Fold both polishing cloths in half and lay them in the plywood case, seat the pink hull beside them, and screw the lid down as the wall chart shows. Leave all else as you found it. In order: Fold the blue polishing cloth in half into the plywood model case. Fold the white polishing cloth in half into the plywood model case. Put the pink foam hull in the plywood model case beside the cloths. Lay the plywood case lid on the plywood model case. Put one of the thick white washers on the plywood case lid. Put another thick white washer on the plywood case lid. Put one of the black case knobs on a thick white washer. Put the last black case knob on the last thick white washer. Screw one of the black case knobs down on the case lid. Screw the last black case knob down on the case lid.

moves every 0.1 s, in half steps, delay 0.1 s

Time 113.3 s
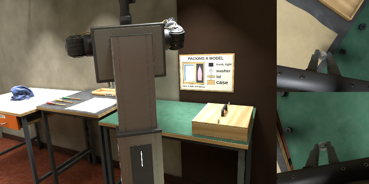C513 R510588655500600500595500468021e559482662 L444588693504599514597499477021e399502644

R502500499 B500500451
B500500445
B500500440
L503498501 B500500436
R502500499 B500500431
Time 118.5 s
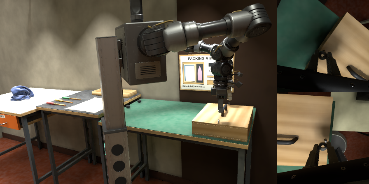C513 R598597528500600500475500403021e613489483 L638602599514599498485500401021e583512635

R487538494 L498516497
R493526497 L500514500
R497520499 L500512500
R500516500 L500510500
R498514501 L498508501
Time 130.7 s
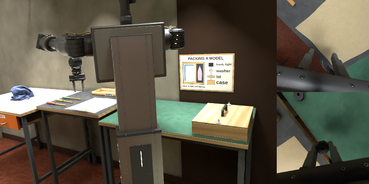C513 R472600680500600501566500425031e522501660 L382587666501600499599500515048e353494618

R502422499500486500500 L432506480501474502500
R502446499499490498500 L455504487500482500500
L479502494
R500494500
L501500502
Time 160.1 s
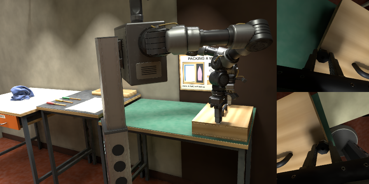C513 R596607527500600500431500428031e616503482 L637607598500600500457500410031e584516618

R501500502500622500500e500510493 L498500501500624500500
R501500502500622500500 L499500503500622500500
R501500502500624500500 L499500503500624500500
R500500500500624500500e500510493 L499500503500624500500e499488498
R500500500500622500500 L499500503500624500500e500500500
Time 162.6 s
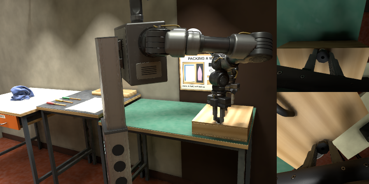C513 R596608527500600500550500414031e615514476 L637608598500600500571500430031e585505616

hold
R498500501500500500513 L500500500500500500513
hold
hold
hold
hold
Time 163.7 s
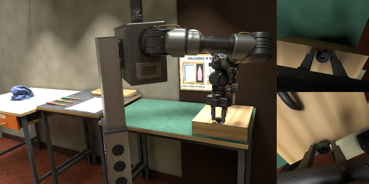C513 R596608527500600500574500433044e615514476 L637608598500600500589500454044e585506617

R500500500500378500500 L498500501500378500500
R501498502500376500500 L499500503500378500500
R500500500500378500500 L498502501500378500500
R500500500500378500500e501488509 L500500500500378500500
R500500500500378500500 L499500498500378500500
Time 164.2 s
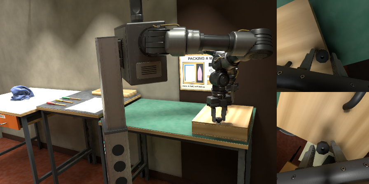C513 R596608527500600500598500521044e615511477 L637608598500600500589500546044e584513618

R500498500500378500500 L499500498500378500500
R500498500500378500500e501484509 L500498500500378500500
R500500500500376500500 L500500500500378500500e497506502
R500500500500376500500 L500500500500378500500
R500500500500378500500 L500500500500378500500e499498503
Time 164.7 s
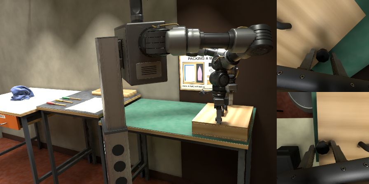C513 R596608527500600500520500598044e615507479 L636608598500600500494500600044e583518618

R500500500500378500500 L500500500500378500500e501494502
R498500501500378500500 L499498498501378502500
R498500501500378500500 L499498498500378500500e501506497
R500498500502378499500 L500500500500378500500e500502500
R501498502502378499500 L500500500500378500500e501496502
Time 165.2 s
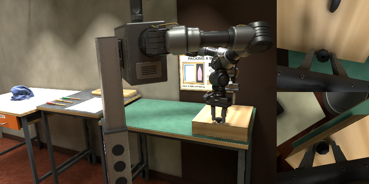C513 R596608527500600500424500565044e616505481 L637608598500600500410500543044e583518618

R500500500500378500500 L500500500500378500500e502500499
R498500501500378500500 L500498500500378500500e502498499
R497500499500376500500 L499500503500376500500
R498500501500376500500 L500500500500376500500e501502497
R500500500500378500500e501504497 L498500501498378501500e502500499
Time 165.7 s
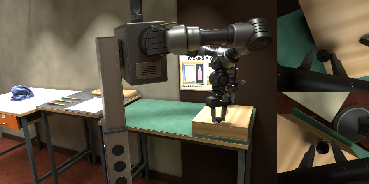C513 R596608528500600500406500466044e616502483 L637608598500600500418500443044e583518618

R500500500498378501500 L500500500500378500500e500494500
R499500498498378501500 L500500500500378500500e500498500
R500500500500402500460 L499500498500404500460
R499498498500448500460 L498498501500448500460
R497500499500484500460 L498500501500484500460
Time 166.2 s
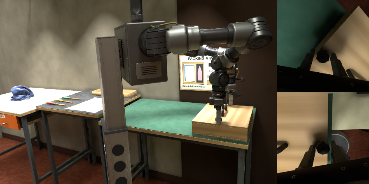C513 R596608527500600500472500404043e616501484 L637608598500600500498500400042e583518618

R500500500500498500465 L500500500500498500465
hold
hold
R500500500500526500500 L500500500500526500500
R500500500500572500500 L500500500500570500500e504480502
R501500502500608500500 L500500500500606500500
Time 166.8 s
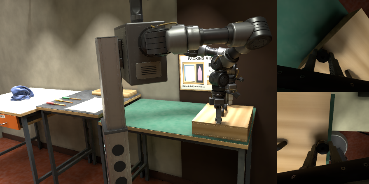C513 R596608527500600500470500405031e616501484 L637608598500600500496500400031e583518618

R501500502500620500500 L500500500500620500500
R501500502500620500500 L500500500500622500500
R501500502500622500500e501510490 L500500500500622500500
R501500502500622500500 L500500500500622500500
R500500500500622500500 L501500502500622500500e501484497
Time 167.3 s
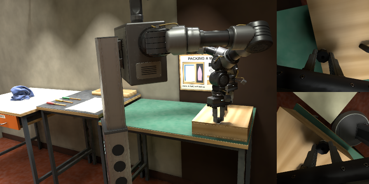C513 R596608527500600500404500473031e616504481 L636608598500600500414500449031e584512618

R500500500500624500500 L499500503500624500500e501494502
R500500500500622500500 L499500503500622500500e501498502
R500500500500622500500 L499500503500622500500e500500500
R500500500500622500500 L499500503500622500500e500502500
R500500500500622500500 L501500502500622500500e499502498
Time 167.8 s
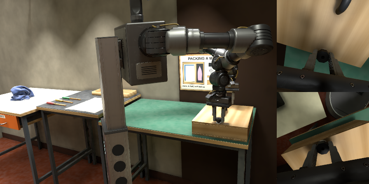C513 R596608527500600500429500570031e615508479 L636608598500600500413500550031e584510618

R500500500500624500500 L501500502500622500500e499502498
R500500500500622500500 L501500502500622500500e499500498
R500500500500622500500 L501500502500622500500e498502501
R500500500500622500500 L501500502500624500500e498502501
R498500501500622500500 L501500502500622500500
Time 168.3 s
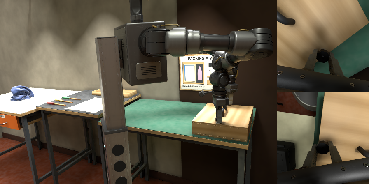C513 R596608527500600500526500597031e615511477 L636608598500600500501500600031e584510618

R498500501500622500500e497508499 L501500502500622500500e499500498
R498500501500622500500 L501500502500622500500e497502499
R498500501500624500500 L501500502500624500500e497502499
R498500501500622500500e499498503 L501500502500622500500e500504500
R498500501500624500500e503486508 L501500502500622500500
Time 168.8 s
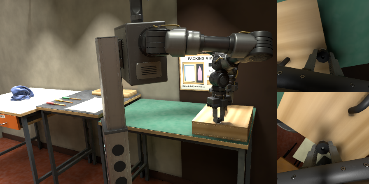C513 R596608527500600500597500525031e615513476 L636608598500600500588500548031e584510618

R498500501500622500500 L501500502500622500500e502496499
R498500501500622500500 L503500501500624500500
R498500501500622500500 L503500501500624500500
R498500501500598500500 L501500502500598500500
R498500501501552502500 L501500502500552500500
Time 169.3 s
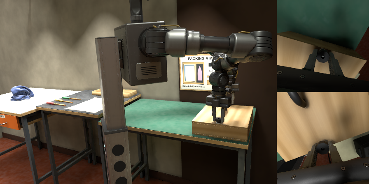C513 R596608527500600500569500428031e615514476 L636608598500600500585500447031e585507617

hold
hold
hold
R498500501500500500513 L501500502500498500513
hold
hold
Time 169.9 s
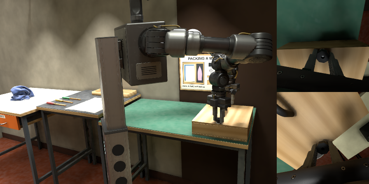C513 R596608527500600500551500414031e615515476 L637608598500600500570500429031e585506617

hold
hold
L499500498
R502500499500474500500 L499500498500476500500
R502500499500430500500e501490504 L500500500500430500500
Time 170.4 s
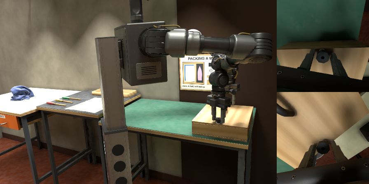C513 R595608527500600500552500415044e615515476 L637608598500600500572500430044e585506617

R500500500500396500500 L500500500500394500500
R500498500500380500500 L498500501500380500500
R500500500500378500500e502488506 L498500501500378500500
R502500499500376500500 L498500501500378500500
R500500500500376500500 L500500500500378500500
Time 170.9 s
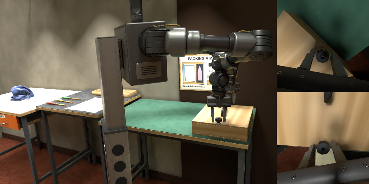C513 R596608527500600500599500489044e615512477 L637608598500600500599500515044e584511618

R500498500500378500500e502484506 L500500500500378500500
R500500500500378500500 L500500500500378500500
R500500500500378500500 L497500499500378500500
R500500500500378500500e501486509 L498500501500378500500e498512501
R500500500500378500500 L498500501500378500500e501504502
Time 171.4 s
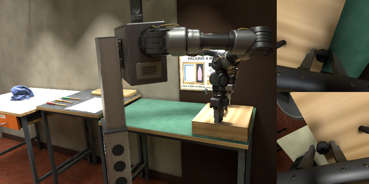C513 R596608527500600500558500581044e615509478 L636608598500600500536500593044e583517618

R499498503500376500500 L500500500500378500500e500500500
R500498500500376500500 L499500498500378500500
R500498500500376500500 L500500500500376500500e502502499
R500502500500378500500 L500500500500378500500e503498498
R498500501500378500500 L500498500500378500500e502498499
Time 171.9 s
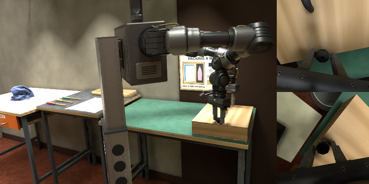C513 R596608527500600500457500590044e616505480 L636608598500600500436500577044e583518619

R498500501500378500500 L499498498500378500500e502498499
R500498500500378500500 L500500500500378500500e502500496
R500500500500378500500 L500500500500378500500e502498499
R500500500500378500500 L499500498498378501500
R498500501501378502500 L500500500500378500500e501502497
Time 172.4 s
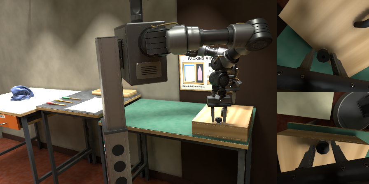C513 R596608527500600499400500507044e616502483 L637608598500600500402500482044e583518618

R498498501501378502500e499506491 L500500500500378500500e502500496
R499500498500378500500 L500498500500378500500e502498499
R499500498500378500500 L500500500498378501500e500498500
R500500500500378500500 L500500500500378500500e500498500
R500500500500404500460 L498500501500404500460
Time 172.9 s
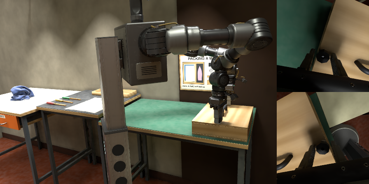C513 R596608527500600500444500417044e616502483 L637608598500600500467500406044e583518618

R498500501500446500460 L498500501500446500460
R498498501500484500462 L500500500500484500460
hold
L500500500500500500469
hold
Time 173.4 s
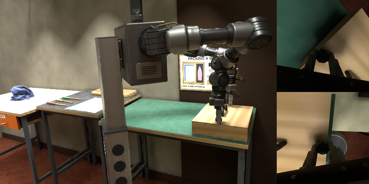C513 R596608527500600500475500403031e616500484 L637608598500600500500500400031e583519618

R500498500500526500500 L500500500500524500500
R500498500500570500500 L500500500500568500500e503482501
R501500502500606500500 L500500500500604500500
R501500502500620500500 L500500500500618500500
R501500502500620500500 L500500500500618500500
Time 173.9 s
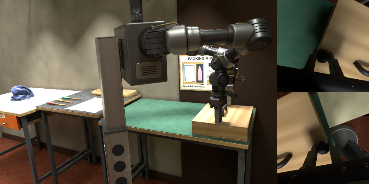C513 R596608527500600500431500428031e616502483 L637608598500600500452500412031e584516618

R500500500500622500500e500508493 L498500501500616500500
R500500500500624500500 L498500501500618500500
R500500500500624500500 L499500503500618500500
R500500500500622500500 L499500503500618500500e503490498
R500500500500622500500 L499500503500618500500e502498499
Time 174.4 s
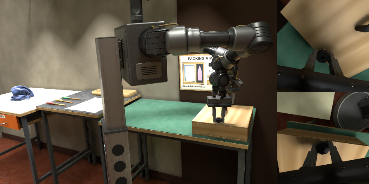C513 R596608527500600500403500525031e616505481 L636608598500600500400500495031e584511618

R500500500500622500500 L499500503500618500500e500500500
R500500500500624500500 L499500503500620500500e500500500
R500500500500624500500 L499500503500618500500e498500501
R500500500500622500500 L501500502500616500500e498504501
R500500500500624500500 L501500502500618500500
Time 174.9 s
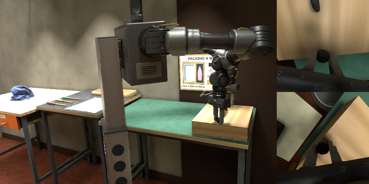C513 R596608527500600500474500597031e615509479 L636608598500600500443500582031e584510618

R500500500500622500500 L501500502500618500500e499498498
R500500500500622500500 L501500502500620500500e496502501
R498500501500624500500 L501500502500620500500e497504499
R498500501500624500500 L501500502500620500500e499498498
R498500501500624500500 L501500502500620500500e502500499
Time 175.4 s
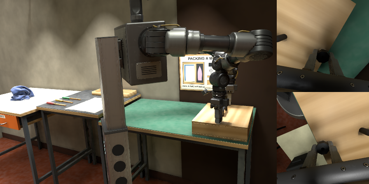C513 R596608527500600500570500571031e615512477 L636608598500600500539500592031e584510618

R498500501500600500500 L501500502500598500500
R498500501500560500500 L501500502500558500500
R500500500
hold
hold
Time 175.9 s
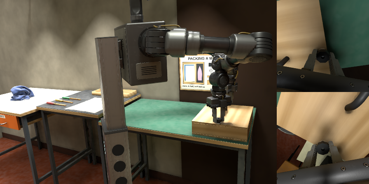C513 R596608527500600500597500525032e615514476 L636608598500600500580500560032e584510618

R500500500500504500516 L501500502500504500516
hold
hold
hold
hold
hold
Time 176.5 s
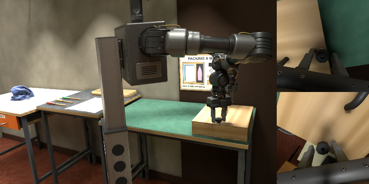C513 R596608527500600500597500523048e615514476 L637608598500600500581500558048e584510617

R500486500 L498484501
R500460500e504460502 L498456501
R501432497 L494426502
R500412493 L482406505
R501406483e497398485 L464402512
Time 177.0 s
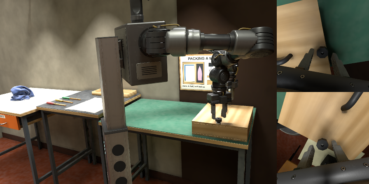C513 R596602527500600500597500523048e615508476 L636601598500600500581500558048e584503620

R502408474e491400472 L446408517e482428577
R503418469e487412466 L440422518e476440576
R503434472e484428465 L447440518e476452562
R504454478e486440478 L464458512
R502478489 L482480505
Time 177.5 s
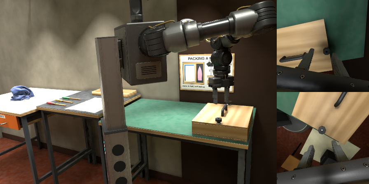C513 R597580521501600500597499523048e613486469 L625580602501600500581500558048e580486637

hold
hold
hold
hold
hold
